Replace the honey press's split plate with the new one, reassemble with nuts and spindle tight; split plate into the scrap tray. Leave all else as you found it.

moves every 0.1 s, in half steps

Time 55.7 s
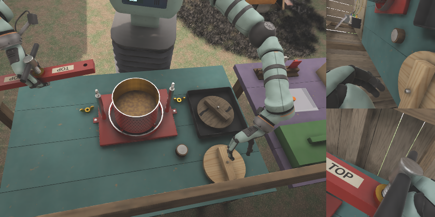C558 R424632348541591505512500401008t513528601i518552602m503545603e369613432 L582667309509584446598502519050t513492605i518430605m503429606e602620407

L476522502t500493500i500504500m500503499
L471536498t500498500i500502500
L477546499t500496500i500503500m500502500
L488548502t501488498i499509499m500505499
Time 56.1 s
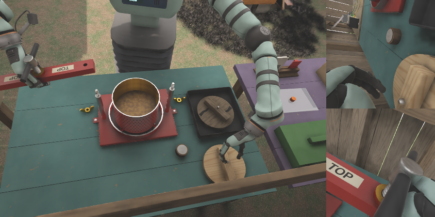C558 R424632348541591505512500401008t513528601i518552602m503545603e369613432 L577675308509584446598502519042t513488605i518433605m503433605e599624406

L496542505t500497500i500502500m500501500
L498534505t500502500i500498500
L503530505
L500520504
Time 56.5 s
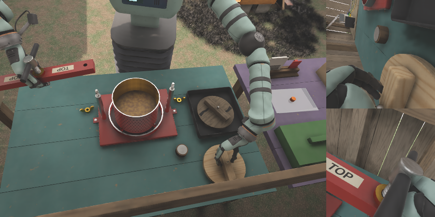C558 R424632348541591505512500401008t513528601i518552602m503545603e369613432 L576685308509584446598502519038t513485604i518435605m503434605e596630405

L500506504
hold
L501496506
hold
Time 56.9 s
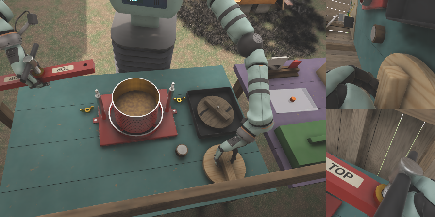C558 R424632348541591505512500401008t513528601i518552602m503545603e369613432 L576686308509584446598502519039t513486604i518434605m503434605e595631405

Lt500495500i500505500m500505500
hold
Lt500495500
Lt500496500i500505500m500504500
